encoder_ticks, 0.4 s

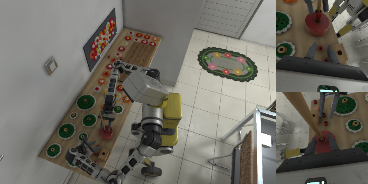R joints 76 30 -93 117 -112 42 8, 358 80 90, 9 70 -71, 99 -13 0, 40. L joints 49 43 -47 81 104 -104 84, 405 191 60, -45 -55 -71, -77 64 -1, 37. Torso joints 352. Base. Camera 127 577 1288, 2 -57 -82, -100 -7 3
2913,2385,987,3380,777,2525,2144,40,2605,2533,1511,2973,3236,861,3005,37,352,0,0,2048

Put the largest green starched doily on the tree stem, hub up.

2929,2543,985,3409,888,2492,2011,40,2604,2532,1511,2971,3235,863,3003,37,354,0,0,2048
